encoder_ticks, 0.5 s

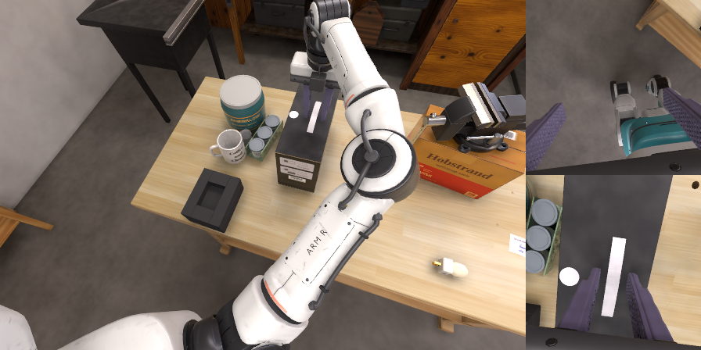R joints -29 122 19 60 -60 93 -152, 432 -601 210, 0 0 -100, -70 -72 0, 35. L joints 144 35 -94 94 -42 112 -113, 324 158 388, 0 0 -100, 0 -100 0, 128. Torso joints 383. Camera 62 -317 748, 44 -13 -89, -44 -89 -9
1716,3432,2269,2728,1368,3101,320,35,3684,2451,982,3121,1570,3324,767,128,383

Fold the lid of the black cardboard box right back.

1716,3432,2270,2728,1368,3102,320,0,3684,2451,982,3121,1570,3324,767,128,383
